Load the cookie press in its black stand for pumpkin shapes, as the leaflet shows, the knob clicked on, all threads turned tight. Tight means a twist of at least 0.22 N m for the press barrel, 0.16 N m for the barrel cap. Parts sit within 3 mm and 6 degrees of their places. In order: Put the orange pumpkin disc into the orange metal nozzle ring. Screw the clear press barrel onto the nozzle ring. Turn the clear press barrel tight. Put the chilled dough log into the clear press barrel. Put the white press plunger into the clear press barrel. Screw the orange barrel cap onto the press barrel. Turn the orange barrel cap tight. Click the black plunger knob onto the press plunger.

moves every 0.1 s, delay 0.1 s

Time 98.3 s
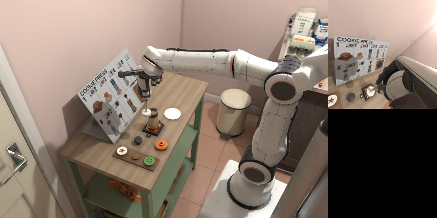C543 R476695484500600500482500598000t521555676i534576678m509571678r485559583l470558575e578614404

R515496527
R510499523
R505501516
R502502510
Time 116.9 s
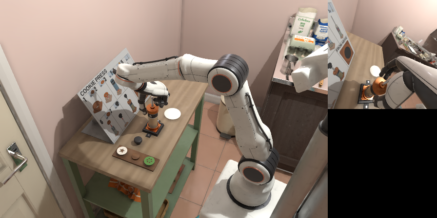C543 R483726499500600499576501565068t521522676i534611678m509611678r486557594l470556585e546623423

R502498499501451501500
R502498498501454501500
R502499499501457501500
R502499499500463502500
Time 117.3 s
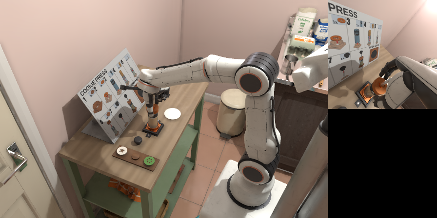C543 R483726499502600499504501600068t521522676i534611678m509611678r486557594l470556585e563616414

R502499500500473502500
R501498500501480502500
R501499500500484501500
R502499500500484501500
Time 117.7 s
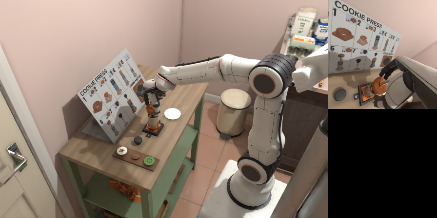C543 R483726499501600500460500592068t521522676i534611678m509611678r486557594l470556585e571615410

R501500500500484501500
R501499500500484501500
R501499500500485501500
R501499500499485501500
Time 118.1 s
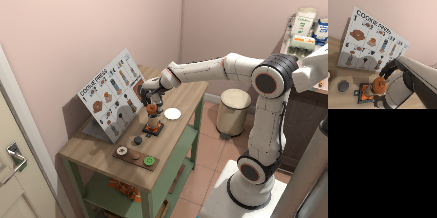C543 R483726499501600500439501579068t521522676i534611678m509611678r486557594l470556585e572615410

R501499500499485501500
R500499501500484501500
R500500500500485501500
R501500500499485501500
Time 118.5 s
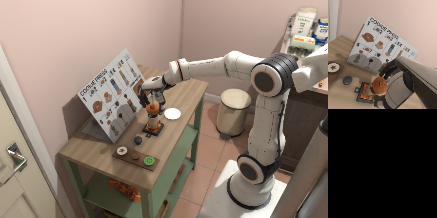C543 R483726499501600501422500562068t521522676i534611678m509611678r486557594l470556585e572615411

R501500500499485501500
R500499500499483501500
R500499500499479500500
R501500500499475500500
